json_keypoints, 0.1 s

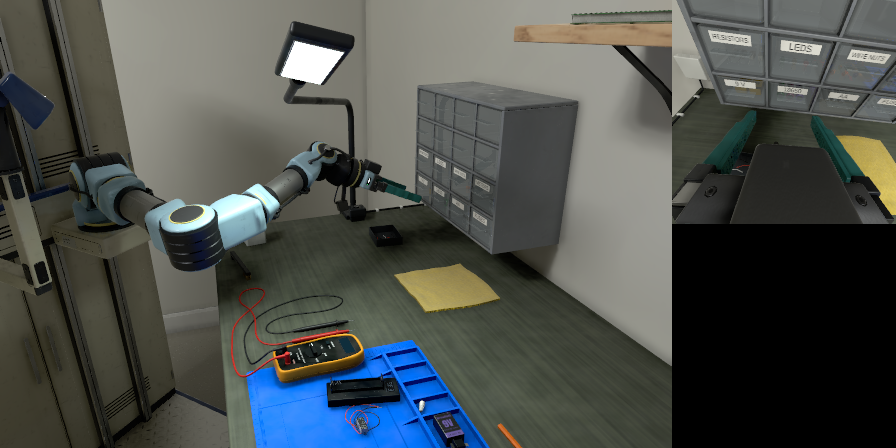R 566 -721 153, 65 -63 -42, -69 -72 2, 80. Camera -512 -1164 541, 79 48 -37, 50 -86 -4
{"arm": {"points": [488.0, -645.7, 203.6, 600.5, -685.1, 151.9, 531.6, -757.5, 153.6]}}

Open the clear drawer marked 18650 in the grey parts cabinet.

{"arm": {"points": [481.8, -653.2, 198.4, 594.5, -694.0, 147.9, 524.2, -765.1, 147.6]}}
